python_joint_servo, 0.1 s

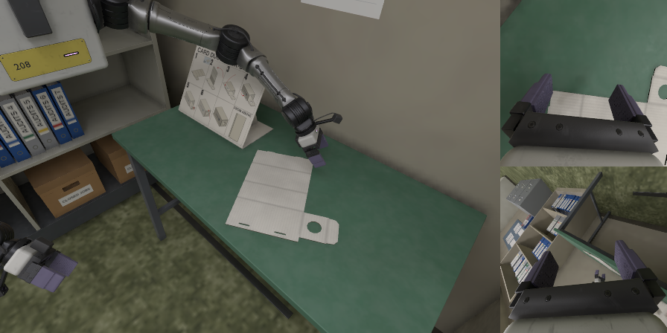R joints 37 55 -78 104 0 -21 7, 500 -221 53, 68 46 -56, -71 24 -66, 94. L joints 61 52 -83 56 53 -42 -125, 652 568 92, 49 30 -82, 53 -85 0, 94. Torso joints 404. Base. Camera 1046 -113 704, -55 50 -67, 67 74 1
right.servo_j([0.641, 0.958, -1.356, 1.818, 0.005, -0.364, 0.130])
right.gripper.move(0.094)
left.servo_j([1.071, 0.902, -1.450, 0.982, 0.929, -0.733, -2.179])
left.gripper.move(0.094)
torso.move(0.404)
base.move(0.000, 0.000, 0.000)

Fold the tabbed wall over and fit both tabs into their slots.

right.servo_j([0.655, 0.966, -1.364, 1.834, 0.016, -0.373, 0.128])
left.servo_j([1.080, 0.910, -1.453, 0.995, 0.931, -0.742, -2.177])
torso.move(0.378)
